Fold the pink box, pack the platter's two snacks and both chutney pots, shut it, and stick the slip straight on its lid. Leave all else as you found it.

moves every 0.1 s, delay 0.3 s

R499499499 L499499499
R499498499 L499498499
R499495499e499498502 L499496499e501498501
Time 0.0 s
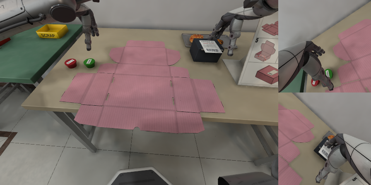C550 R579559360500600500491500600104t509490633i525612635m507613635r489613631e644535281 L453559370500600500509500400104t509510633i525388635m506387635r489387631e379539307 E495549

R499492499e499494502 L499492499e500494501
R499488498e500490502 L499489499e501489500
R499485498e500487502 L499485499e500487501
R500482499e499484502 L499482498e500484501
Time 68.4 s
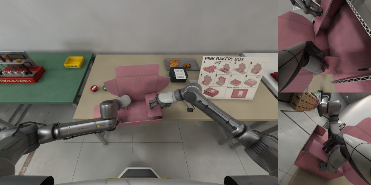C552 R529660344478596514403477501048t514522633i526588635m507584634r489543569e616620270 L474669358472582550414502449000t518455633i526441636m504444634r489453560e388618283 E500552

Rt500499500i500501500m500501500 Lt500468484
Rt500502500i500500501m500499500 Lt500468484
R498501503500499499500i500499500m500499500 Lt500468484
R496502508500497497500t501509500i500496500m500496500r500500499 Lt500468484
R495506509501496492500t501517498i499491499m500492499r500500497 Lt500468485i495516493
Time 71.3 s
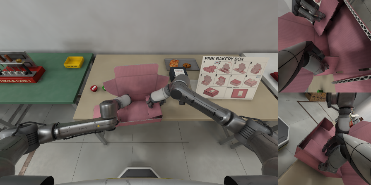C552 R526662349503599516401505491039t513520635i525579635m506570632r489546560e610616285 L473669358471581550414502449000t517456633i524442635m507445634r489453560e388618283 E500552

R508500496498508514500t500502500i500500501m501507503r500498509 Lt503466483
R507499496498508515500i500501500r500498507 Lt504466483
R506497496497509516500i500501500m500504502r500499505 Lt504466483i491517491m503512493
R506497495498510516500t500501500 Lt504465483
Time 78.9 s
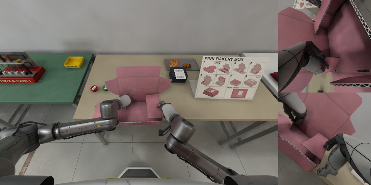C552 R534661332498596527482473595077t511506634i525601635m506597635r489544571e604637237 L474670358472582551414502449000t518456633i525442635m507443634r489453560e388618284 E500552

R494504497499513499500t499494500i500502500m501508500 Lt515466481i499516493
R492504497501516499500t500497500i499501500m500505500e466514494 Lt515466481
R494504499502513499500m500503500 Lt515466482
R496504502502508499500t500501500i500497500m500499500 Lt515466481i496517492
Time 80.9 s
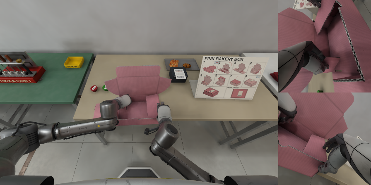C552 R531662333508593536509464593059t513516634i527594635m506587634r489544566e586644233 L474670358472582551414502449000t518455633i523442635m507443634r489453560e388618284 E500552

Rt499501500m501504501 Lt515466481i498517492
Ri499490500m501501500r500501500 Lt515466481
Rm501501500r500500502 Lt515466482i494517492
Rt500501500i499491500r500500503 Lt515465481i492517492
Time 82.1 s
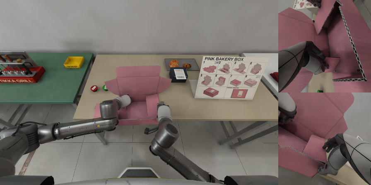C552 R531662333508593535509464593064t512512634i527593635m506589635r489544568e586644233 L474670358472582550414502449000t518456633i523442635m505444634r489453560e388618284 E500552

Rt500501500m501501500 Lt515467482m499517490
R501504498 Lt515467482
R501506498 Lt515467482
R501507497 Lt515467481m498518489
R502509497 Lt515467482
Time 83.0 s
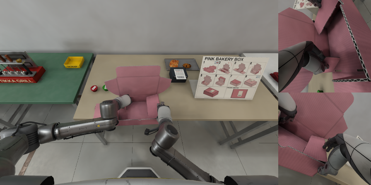C552 R531663333508593536509463593066t512511633i527596635m507591635r489544570e587644232 L474670358472582551414502449000t518455633i523442635m507443634r489453560e388618284 E500552

Lt515467482
Lt515467482
Lt515467482
R501507499497501498500 Lt515467482
R500507499496502494500 Lt515467482
R499507499495503491500 Lt515467482
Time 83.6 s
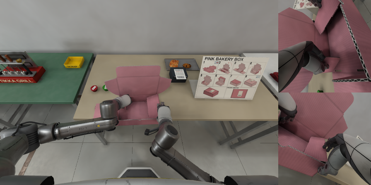C552 R531663333507593536509463592066t512511633i527596635m507591635r489544570e587644232 L474670358472582551414502449000t518455633i523442635m507443634r489453560e388618284 E500552

R499507500495504491500 Lt515467482
R499508500495504490500 Lt515467482
R499508500495504490500 Lt515467482
R499508500495504491500e487502512 Lt515467482
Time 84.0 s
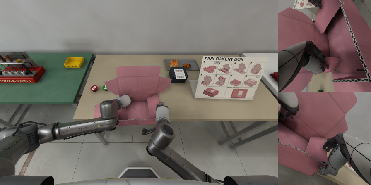C552 R531663333517592535509464593066t512511633i527596635m506592635r489544570e584645233 L474670358472582551414502449000t518455633i523442635m507443634r489453560e388618284 E500552

R499508500495504491500 Lt515467482
R499508500495503490500 Lt515467482
R499507500495503491500 Lt515467482
R500507500495504491500 Lt515467482
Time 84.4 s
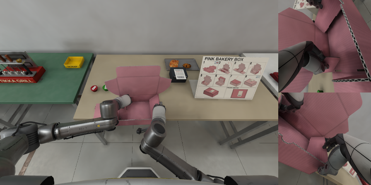C552 R531663333532590531509465593066t512511633i528594635m505592635r489544570e578646238 L474670358472582551414502449000t518455633i523442635m507443634r489453560e389618284 E500552

R500507500495504491500 Lt515467482
R500507500496503493500 Lt515467482
Lt515467482
R502506499497501499500 Lt515467482
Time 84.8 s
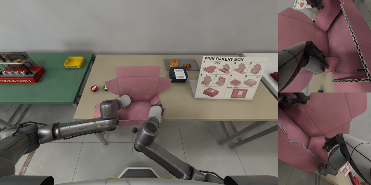C552 R530664333545585527509466594065t512511633i528593635m505592635r489544570e572647242 L474670358472582551414502449000t518455633i523442635m507443634r489453560e389618284 E500552

Lt515467482
R502506499497500500500 Lt515467482
Lt515467482
Lt515467482
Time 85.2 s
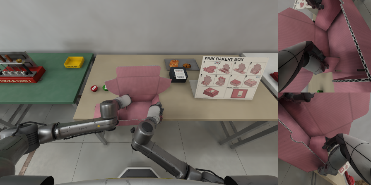C552 R530664333550583525509466594065t512511633i528592635m505593635r489544570e569647243 L474670358472582551414502449000t518455633i523442635m507443634r489453560e389618284 E500552

R502506499 Lt515467482
R501508499 Lt515467482
R500510499 Lt515467482
R500511499 Lt515467482
Lt515467482
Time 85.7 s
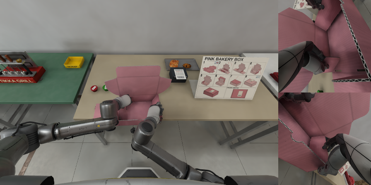C552 R530664333550583525509466594065t512511633i528592635m504593635r489544570e569647244 L474670358472582551414502449000t518455633i523442635m507443634r489453560e389618284 E500552

R501510500 Lt515467482
R501509500 Lt515467482
Lt515467482
Lt515467482
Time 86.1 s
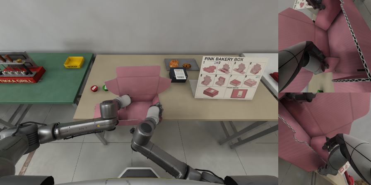C552 R529665333551582525509466593065t512511634i528591635m503595634r489544570e569647244 L474670359472582551414502449000t518455633i523442635m507443634r489453560e388618284 E500552

Lt515467482
Lt515467483
R502506499497499504500 Lt515467483
R502502499497497509500 Lt515467483
R503499499498495512500 Lt515467482
R503498498499494513500e519499491 Lt515467482
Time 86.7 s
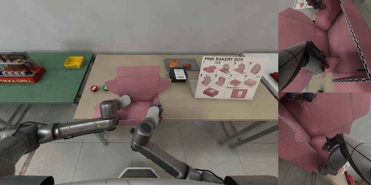C552 R529665333550583525509466593065t512511634i527590635m502595634r489544570e569647244 L474670359472582551414502449000t518455633i523442635m507443634r489453560e388618284 E500552

R503498498500494514500 Lt515467482
R502497498501495514500 Lt515467482
R501499498500496511500 Lt515467482
R500502499 Lt515467482
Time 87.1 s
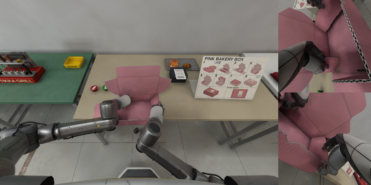C552 R529664333534589529509466594064t512511634i528588636m503594635r489544570e574646240 L474669358472582551414502449000t518455633i523442635m507443634r489453560e388617284 E500552

R499505499 Lt515467482
R498507499 Lt515467482i499516493
R498509499 Lt515467482
R498510499 Lt515467482
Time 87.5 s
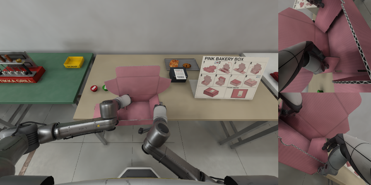C552 R529663333522592531509466594063t512511634i528587635m504593635r489544570e579646236 L473669358472582550414502449000t518455633i523442635m507443634r489453560e388617284 E500552

R497510499 Lt515467482i496515494m498517490
R497511500498499501500 Lt515467482
Lt515467482i496515493
Lt515467482
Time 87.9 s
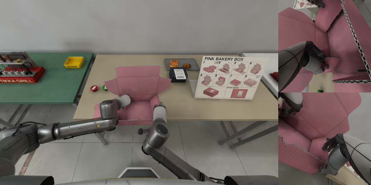C552 R529664333522592532510465593064t512511633i527588635m503594634r489544570e579646236 L473669359472581551414502449000t518456633i526442635m507443634r489453560e388618284 E500552

R498509500 Lt515467482i498516492
Lt515467482i498516493
Lt515467482
Lt515467482i496515493
Lt515467482i496515493
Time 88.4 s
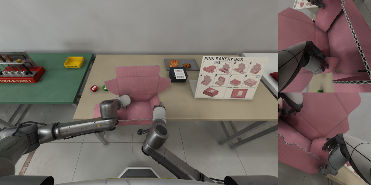C552 R529665333522592534510464593064t512511633i527588635m502595634r489544570e579646235 L473669359472581551414502449000t518455633i525442635m507443634r489453560e388618284 E500552

R498509500496499498500 Lt515467482
R497508500495501492500 Lt515467482
R497508500494503489500e486502514 Lt515467482
R498507501494504488500 Lt515467482
R499507501494503487500 Lt508483493i498508497m499509495
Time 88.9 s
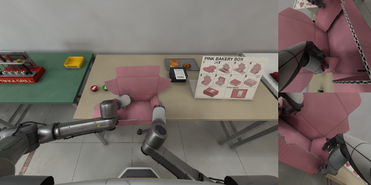C552 R529665333525591533510464593064t512511633i527588635m502595634r489544570e578646236 L473669359471581551414502449000t518455633i526442635m507443634r489453560e388618284 E500552

R499506501494504487500 Lt500501500i499500500m500501500
R500506501495503491500 Li500499500m500499500
R500505500496501496500
Lt500499500i501499500m500499500
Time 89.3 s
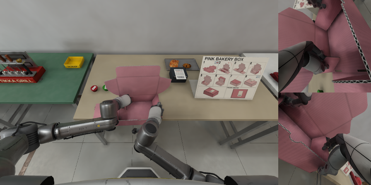C552 R529665333544585527509465593064t512511633i527587635m503595634r489544570e572647241 L474669359472581551414502449000t518456634i525442635m507443634r489453560e388618284 E500552

Lt500500499i500498500m500499500
Lt499504500i500495500m500495500
Lt499509500i500492500m500490500r500502505
Lt498511500i500491500m500489500
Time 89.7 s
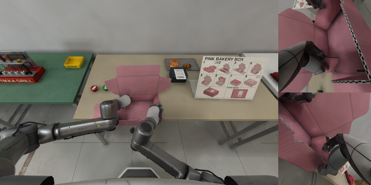C552 R529665333550583524510466594064t512511634i527587635m503595634r489544570e568647243 L474670358472582550414502449001t517459634i526440635m507441635r489453560e388618284 E500552

Lt499507500m500493501r500501506
Lr500501506
Lr500501505
L504489493t500502500i500497500m500498500r500501504
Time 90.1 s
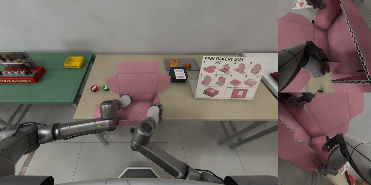C552 R529665333550583524510467594064t512511634i527587635m503595634r489544570e568647243 L474670358472582550414502449020t516468634i526432635m507431635r489455565e388618283 E500552

L511471482i500498500r500501502
L509463475499499497500t500503500i500497500m500497500
L499468475498496491500
L488478479497494486500i500498500m500498500
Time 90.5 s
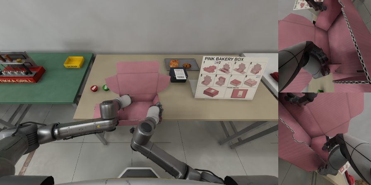C552 R529665333550583524510467594064t512511634i527587635m503595634r489544570e568647243 L475667356472582550414502449025t515470634i526429635m507429635r489456571e388618283 E500552

L481488484496494483500t500501500
L478493488496494483500t500501500i500498500m500498500
L477495488496493483500i500499500e475493464
L478496488496493482500t500502500i500499500e477493463
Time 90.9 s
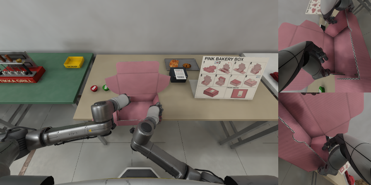C552 R529665333550583524510467594064t512511634i527587635m503595634r489544570e568647243 L473655346482587546418513444030t515473634i526426635m507426635r489457571e383617278 E500552

L478497488496493482500m500499500
L478497488496493483500i500499500m500499500
L479496488496493483500
L480496487496493482500t500501500i500498500m500499500
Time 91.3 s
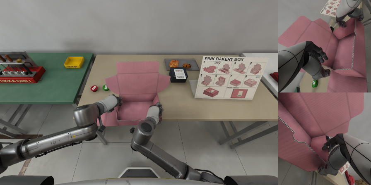C552 R529665333550583524510467594064t512511634i527587635m503595634r489544570e568647243 L464653341502592539430529435033t515474634i526425635m507425635r489457571e372614263 E500552

L479497487496493482500i500499500
L480498488496493483500t500501500i500499500m500499500
L481498488496493483500t500501500
L483500487496493483500t500502500i500499500m500499500
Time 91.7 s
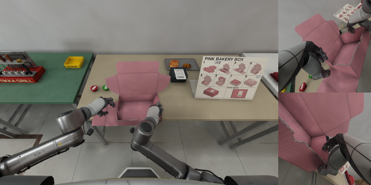C552 R529665333550583524510467594064t512511634i527587635m503595634r489544570e569647243 L457651336520592534445540427035t514475634i526424635m507424635r489457571e366612245 E500552

L484502487496493483500m500499500
L485504487496493483500i500499500m500498500
L486506487496493482500i500499500m500499500
L488508486496493482500t500501500i500499500m500499500
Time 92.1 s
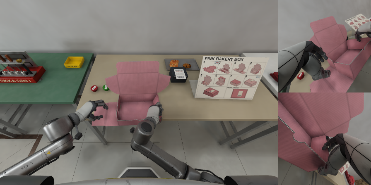C552 R529665333550583524510467594064t512511634i527587635m503595634r489544570e569647244 L448651330543585531466547418037t514476634i526423635m507423635r489457571e365611228 E500552

L489509486496493483500i500499500
L490511487496493483500t500502500i500499500m500499500
L492513486496493483500i500499500
L493514486496493483500i500499500m500499500
